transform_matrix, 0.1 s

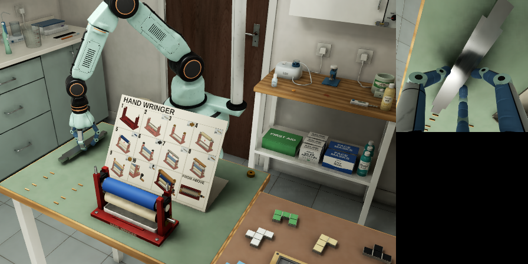R 359 -249 29, 0 1 -100, 0 100 1, 40, tips 0 -32 147, 22 15 146, -21 15 145. Base. Camera 1256 749 816, -76 -41 -50, -48 88 1
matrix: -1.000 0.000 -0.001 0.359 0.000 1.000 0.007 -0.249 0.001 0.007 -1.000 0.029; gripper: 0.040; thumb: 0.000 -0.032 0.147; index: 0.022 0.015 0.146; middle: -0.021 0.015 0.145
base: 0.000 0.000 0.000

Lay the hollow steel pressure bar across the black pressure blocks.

matrix: -1.000 -0.001 -0.001 0.359 -0.001 1.000 0.007 -0.249 0.001 0.007 -1.000 0.040; gripper: 0.024; thumb: 0.000 -0.021 0.143; index: 0.015 0.009 0.142; middle: -0.015 0.009 0.142
